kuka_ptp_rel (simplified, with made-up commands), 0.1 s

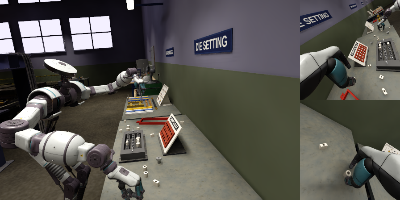R joints 107 70 -91 71 82 -39 13, 824 -680 891, 5 0 -100, 99 -14 5, 19, tips 22 31 153, 23 86 155, 8 54 92. L joints 97 70 -46 113 93 -67 0, 686 296 1186, 15 -13 -98, -74 64 -20, 22, tips 22 -28 154, 22 -88 155, 9 -55 93. Torso joints 432. Base. Camera 1060 -1370 1497, -17 96 -22, 98 16 -8

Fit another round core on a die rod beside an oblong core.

R: PTP_REL {A1 -0.32, A2 -0.07, A3 0.03, A4 -0.13, A5 0.00, A6 0.30, A7 -0.02}
R: GRIP(14.0)
R: SET_thumb({thumb_x -0.4, thumb_y 2.0, thumb_z 0.0})
R: SET_index({index_x 0.6, index_y -1.9, index_z 0.1})
L: GRIP(22.0)
